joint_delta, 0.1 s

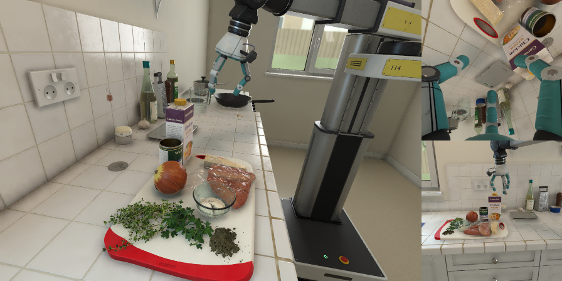R joints 55 171 171 -12 -83 29, 470 -696 1180, -11 -22 -97, 12 -97 21, 79, tips 0 -48 146, 42 24 147, -41 24 147. Torso joints 939. Camera 1113 -636 1282, -91 -11 -40, -15 99 7

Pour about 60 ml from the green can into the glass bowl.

R492516516486509723499t500499500i500500500m500500500
